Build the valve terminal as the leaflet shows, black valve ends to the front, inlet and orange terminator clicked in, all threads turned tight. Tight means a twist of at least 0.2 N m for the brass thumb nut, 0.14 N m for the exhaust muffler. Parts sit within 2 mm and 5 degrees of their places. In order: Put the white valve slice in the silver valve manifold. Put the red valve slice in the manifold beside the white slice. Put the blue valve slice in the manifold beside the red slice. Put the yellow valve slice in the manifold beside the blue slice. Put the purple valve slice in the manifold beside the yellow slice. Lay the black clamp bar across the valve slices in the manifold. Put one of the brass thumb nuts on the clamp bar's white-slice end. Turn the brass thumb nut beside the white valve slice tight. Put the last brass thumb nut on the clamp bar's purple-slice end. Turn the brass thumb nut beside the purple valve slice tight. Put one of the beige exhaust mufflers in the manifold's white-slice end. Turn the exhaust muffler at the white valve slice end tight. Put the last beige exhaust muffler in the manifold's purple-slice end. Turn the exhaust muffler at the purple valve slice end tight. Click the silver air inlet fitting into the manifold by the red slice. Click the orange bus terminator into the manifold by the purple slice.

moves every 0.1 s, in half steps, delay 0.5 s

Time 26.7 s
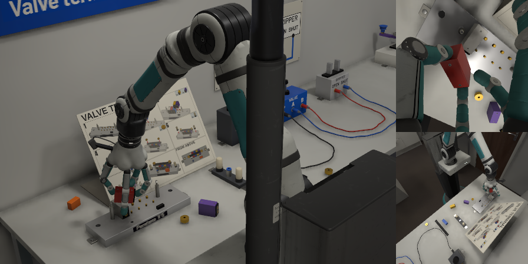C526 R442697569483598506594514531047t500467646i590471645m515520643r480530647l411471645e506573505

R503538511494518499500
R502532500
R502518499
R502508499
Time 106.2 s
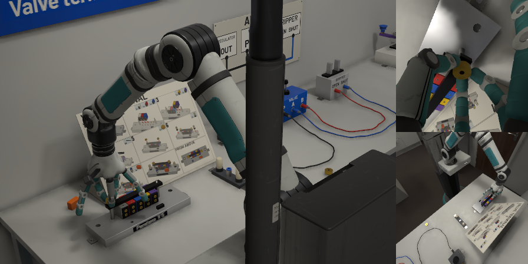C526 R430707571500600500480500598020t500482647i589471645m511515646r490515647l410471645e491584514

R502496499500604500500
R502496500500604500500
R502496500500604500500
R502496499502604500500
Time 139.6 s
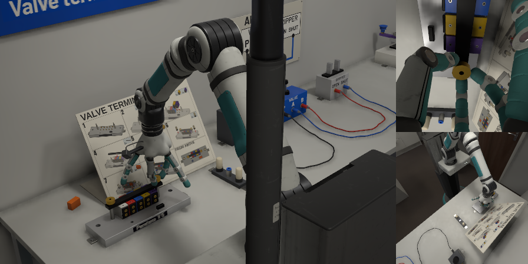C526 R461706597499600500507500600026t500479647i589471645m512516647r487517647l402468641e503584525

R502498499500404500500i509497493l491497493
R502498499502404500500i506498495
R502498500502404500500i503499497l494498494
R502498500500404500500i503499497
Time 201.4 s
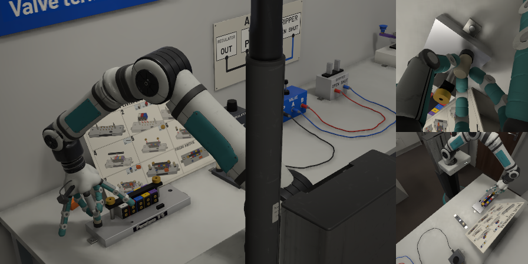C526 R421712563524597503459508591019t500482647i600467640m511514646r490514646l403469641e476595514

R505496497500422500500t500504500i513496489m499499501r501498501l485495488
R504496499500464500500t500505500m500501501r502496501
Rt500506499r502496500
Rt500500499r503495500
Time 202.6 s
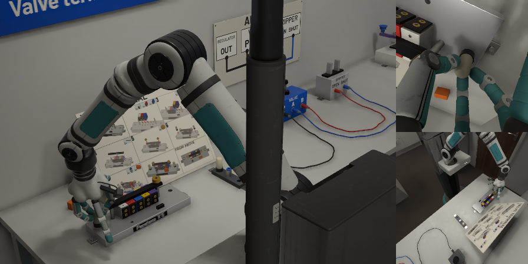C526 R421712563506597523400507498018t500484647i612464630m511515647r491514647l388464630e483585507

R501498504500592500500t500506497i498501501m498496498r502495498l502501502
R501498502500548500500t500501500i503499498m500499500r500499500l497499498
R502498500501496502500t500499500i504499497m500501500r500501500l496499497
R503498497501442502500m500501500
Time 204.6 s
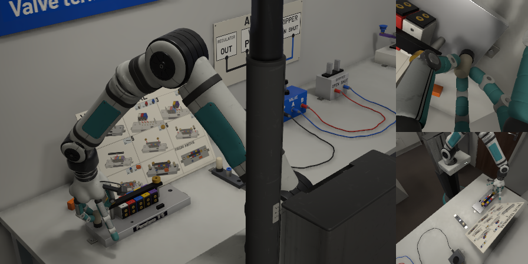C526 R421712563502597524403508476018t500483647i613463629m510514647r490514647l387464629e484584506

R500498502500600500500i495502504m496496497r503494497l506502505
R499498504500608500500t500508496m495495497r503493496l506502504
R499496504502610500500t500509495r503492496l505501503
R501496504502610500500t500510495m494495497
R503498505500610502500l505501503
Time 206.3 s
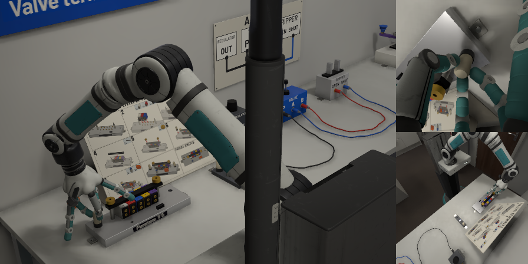C526 R421712563522597509438507578020t500482647i600468640m511515646r490515647l402468640e477593512

R504498499502472500500m497497500l490497492
R502498500500494500500t500505500m497496500r500500499
Rt500502499m500499500r502498499
R502500500500530500500t500506497i503499497m498497498r504496497l501500501
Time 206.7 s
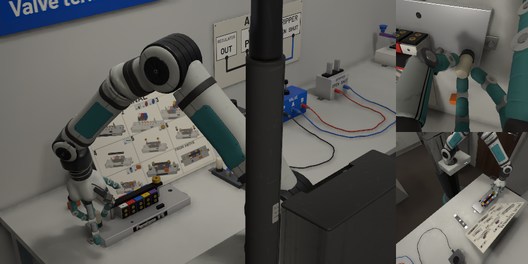C526 R421712563509597523400507507023t500481647i601468640m513516646r490515646l401467640e482586507

R500498500500572500500t500507495i499500501m497496496r505493496l505502505
R500498502500596500500i496501503m495495496l507502506
R500498502500606500500t500508495i494502504r504493496l507502506
R500498502500610502500t500509495i494502504m494495496r504493496l507502505
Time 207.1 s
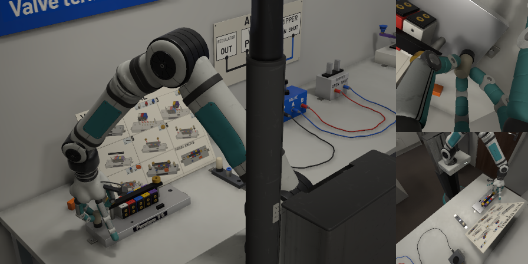C526 R421712563501597525403507475019t500484647i609465633m511515647r489514647l387463629e485584506

R501498502500610502500i494502504r504492496l506502505
R501496502500608500500i494502504l506502505
R501496504500608500500i494502504l506502504
R501496502500584500500t500505497i499501501m496498498r501496498l502501501
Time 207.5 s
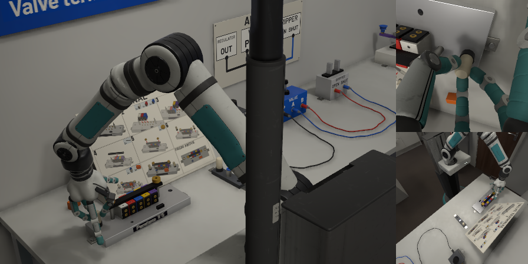C526 R421712563514597520405508530017t500484646i606465635m511514646r491514646l392465634e480589509

R502496500500540500500t500501500i504499498m499501500r498500500l497499497
R502498499502490500500t500500499m499502500
R502498499500442500500t500500499r497500500
R503498497500416500500t500500499i501499499m500502500r498500500l498499499
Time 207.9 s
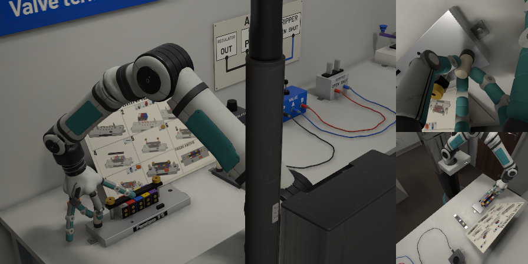C526 R421712563523597506449507586017t500485646i600467640m512513646r492514646l398467638e477594513

R503498497500408500500t500499500i499500500r498501500
R505498497500406500500m501501500r499501500
R505498497500408500500
R505496497500408500500t500499500i503499497l498500499
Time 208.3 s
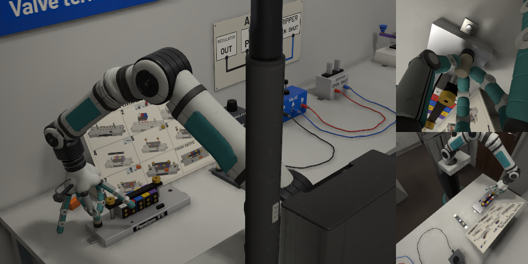C526 R421712563524597498479507598019t500483647i601467639m512514646r492515646l399467638e476596515

R505498497500408500500t500498500i507498495m499500500r499501500l495499496
R505498497500428500500t500503500i512496490m498499501r501498500l491497492
R504498499500466500500t500504500i510497492m497498501r502496500
Rt500505500
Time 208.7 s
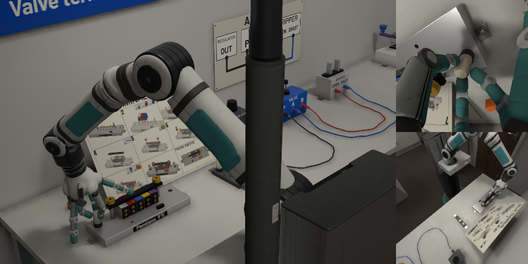C526 R421712563520597513423507563022t500482646i601467639m512515646r489515646l396466637e478591510

Rt500501500r499500500
Rt500503498i500500501m498497498r502498498l501500500
Rt500507495i495502505m496495496r504495496l505502504
Rt500510494m495493495r506493495l506502505
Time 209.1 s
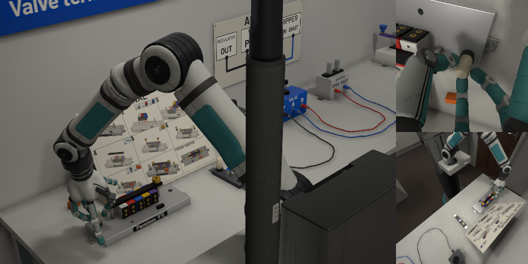C526 R421712563509597523400508504022t500481646i607465634m512516646r489516646l392465634e482586507

R502498500500504500500t500513493i493502506m493491494r507490494l506502505
R502496500502514500500t500516491i493502506m491488492r509488492l506502505
R502496500501524502500i493502505l506502505
R500496500500532502500t500516490i494502504m490488491r508487492l506502504
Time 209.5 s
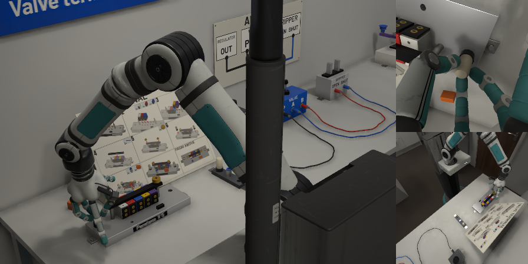C526 R421712563508597523400508501018t500484647i613463629m511514647r490514646l388463630e483586507

R500496500500536500500i495502503l506502504
R500496500500536500500i494502504r506487493l506502504
R500496498500536500500t500517489i494502504m487490491r505486492l507502504
R500496498500538500500t500520487i494502503m485489490r505484491l507502504
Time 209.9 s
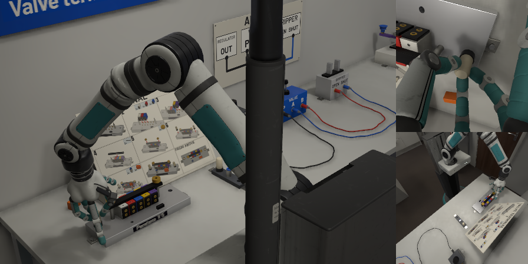C526 R421713563510597523401507511016t500485646i604466637m511513646r492514646l396466636e482586507

R500496498500538500500t500522485i497501502m482488488r505482489l507502504
R500496498500538502500t500523484i498501501r505481488l505502503
R500496500500538502500t501523484i497501501m481488487
R500496500500538500500t501523484i499500500r504481489
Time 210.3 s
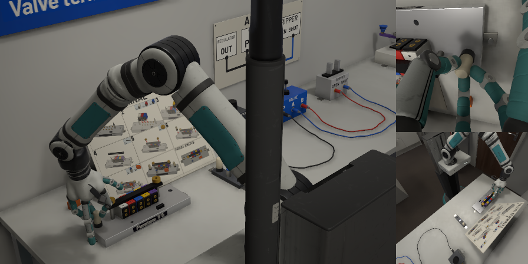C526 R421712563515597520406507534016t500485646i598468641m513511645r494514645l402468640e480588508

R500496498500528500500t501523484i498500500
R500496498500514500500t501523484i498501501m479490488
Rt501523484r502480490
Rt501523484m477491488
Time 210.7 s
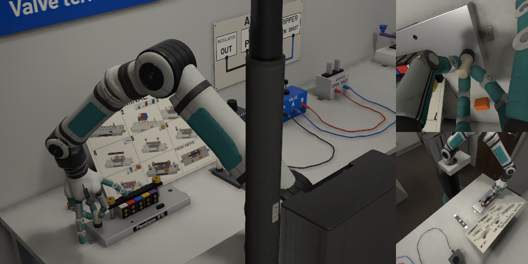C526 R421713563519597515419507558015t500485646i593470644m513511645r494514645l410470645e479590510

Rt502523484r501479490
R502498499500500500500t502523484m477492488
Rt502523484
Rt502523483m476492487r500479489
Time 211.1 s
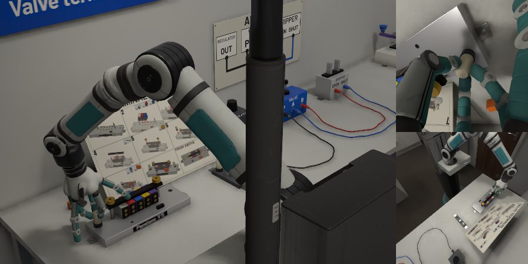C526 R421713563522597511429508570015t500485646i590471645m515510645r495514644l411471645e478592511

Rt502523484r500478489
Rt501515491m487492493r504489494
R500496498t500503499m497499499r500498499
R499496498500504502500t500499500m500501500r499500500
Rm500501500r499500500
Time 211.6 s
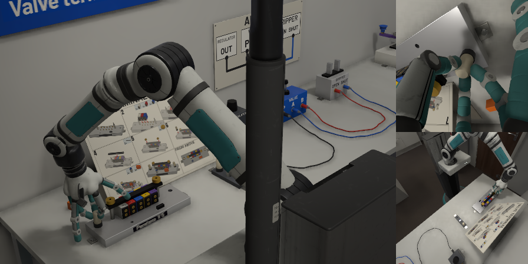C526 R421713563522597512429508570015t500485646i589471645m514510645r495514645l411471645e478592511

Rt500500499m500501500r499500500
Rt500500499m501501500
Rr500500499
Rm500501500
Rt500501499m499500500
R502496499
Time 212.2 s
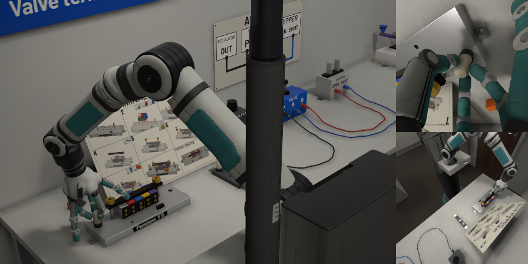C526 R421712563521597511430507571020t500482646i589471645m515511645r494516646l411471645e478592511

R502490499
R506476501
R513458507501502502500
R528448520503510511500t500497500i506498497m501503500r497502500l494498497
R559448542506520526500t500496501i513496492m500505501r495502501l487496492
R585454563511530538500t500496501i515495491m499506501r495502502l486495491
R597466572513538545500i515495490r496501502l487496491
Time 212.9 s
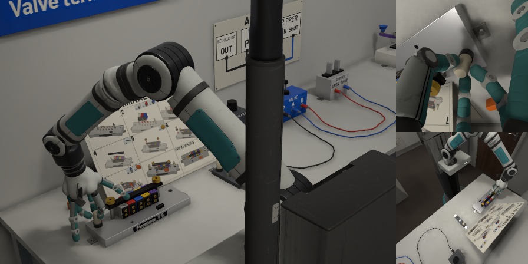C526 R421711563521597511430507571020t500482646i589471645m515511645r494517645l411471645e478591510

R599478573513540545500i512496491m499503501l489496492
R600484575513542538500t500499500i508497493r498500500l491497493
R600488577511542530500l494498495
R600492577508544518500
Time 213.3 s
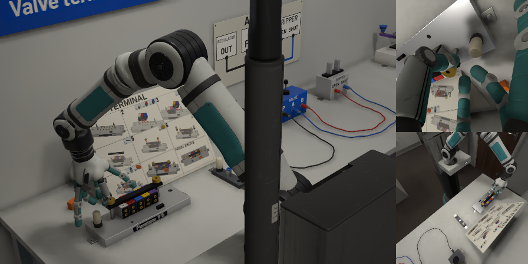C526 R429701570509599513438495578025t500479646i597469641m515514646r491518645l403469641e493580509

R601496580503544511500
R601500580497544505500i501500499l499500499
R601502582489544503500
R599504581482542506500
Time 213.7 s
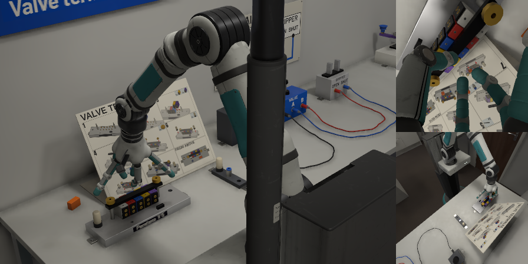C526 R447697585486596522466474590028t500478646i610465632m514518647r488518647l390464632e507574508

R601508580477540509500
R601512580472538511500l498499498
R597518579471536515500
R591524573475530516500
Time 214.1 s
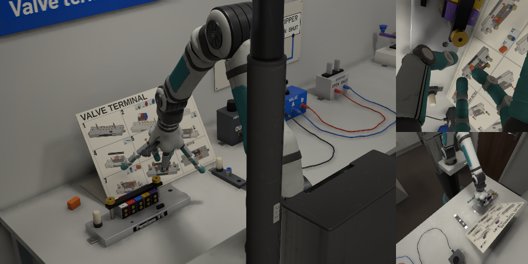C526 R469696603484594529500470596029t500478646i612464630m514518647r487518646l388463630e514573513

R579526562482524514500l499500499
R559524544489516510500
R536522528497508505500
R519514513500502502500
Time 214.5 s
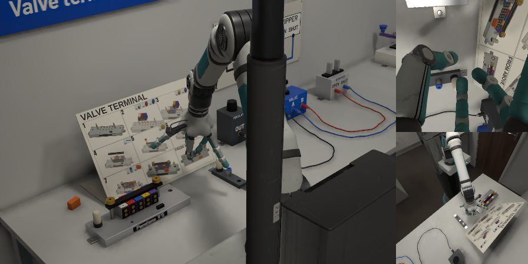C526 R491698620485598517531488594029t500478646i613464629m514518647r487518646l389464631e520581527

R509506504l498499498
R504502501
hold
Rl499500499
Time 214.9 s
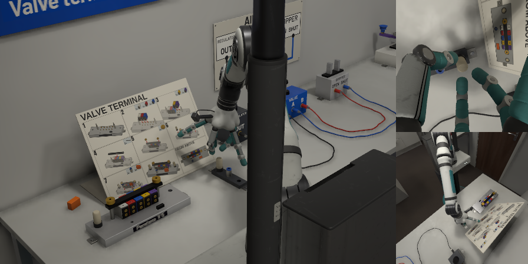C526 R507704634477597505548507587029t500478646i613464629m514518647r487518646l388464630e528593542

hold
hold
hold
R497496495
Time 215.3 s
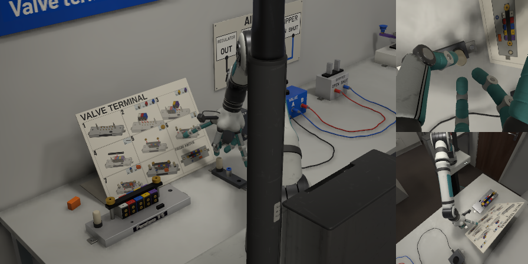C526 R510706636476597505549508587029t500478646i613464629m514518647r487518646l387463629e530596544

hold
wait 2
R500506500
R500516500
R498530500
